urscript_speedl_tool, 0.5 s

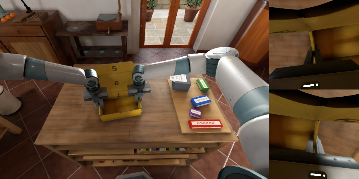R 24 667 466, 0 100 1, 98 0 20, 9. L -211 657 418, -1 100 0, 98 1 20, 9. Base. Head -9 49. Camera 687, 0 75 66, 100 0 0

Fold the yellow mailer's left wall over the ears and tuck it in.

speedl(in_tool([0.000, 0.000, 0.000, 0.00, 0.00, 0.00]), a=5) # right
rq_move(255) # right
speedl(in_tool([0.000, 0.001, 0.026, 0.00, 0.00, 0.00]), a=5) # left
rq_move(255) # left
set_base([0.000, 0.000, 0.000])
set_head([0.00, 0.00])
